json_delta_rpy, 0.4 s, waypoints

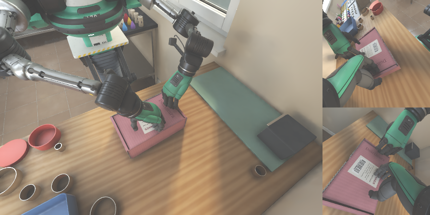R 561 5 952, 0 -21 -98, 3 98 -21, 50, tips 15 14 124, 21 80 126, 4 79 126, -12 80 122, -27 82 109. L 510 156 953, -3 21 -98, -14 97 21, 18, tips 15 -30 125, 21 -63 125, 4 -63 125, -13 -64 121, -28 -66 110. Base. Camera 807 -61 1397, -52 28 -81, 48 88 0

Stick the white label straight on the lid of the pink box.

{"right": {"position": {"x": 0.2, "y": -1.1, "z": -5.3}, "rotation": {"roll": -0.7, "pitch": 0.2, "yaw": -0.1}, "grip": 0.55, "thumb": {"thumb_x": 0.0, "thumb_y": 0.4, "thumb_z": 0.1}, "index": {"index_x": -0.1, "index_y": 3.2, "index_z": 0.1}, "middle": {"middle_x": -0.9, "middle_y": 2.2, "middle_z": 0.6}, "ring": {"ring_x": 0.0, "ring_y": -0.1, "ring_z": 0.0}, "little": {"little_x": -0.1, "little_y": 0.3, "little_z": 0.0}}, "left": {"position": {"x": 0.2, "y": 0.1, "z": -13.4}, "rotation": {"roll": -0.1, "pitch": -0.1, "yaw": 0.0}, "grip": 0.20, "thumb": {"thumb_x": 0.1, "thumb_y": 0.0, "thumb_z": 0.0}, "index": {"index_x": 0.4, "index_y": -0.9, "index_z": 0.5}, "middle": {"middle_x": -1.0, "middle_y": -1.3, "middle_z": 0.6}, "ring": {"ring_x": 0.0, "ring_y": 0.3, "ring_z": 0.0}, "little": {"little_x": 0.1, "little_y": -0.1, "little_z": 0.0}}, "base": {"forward": 0.1, "left": 0.0, "turn_left": 0.0}}
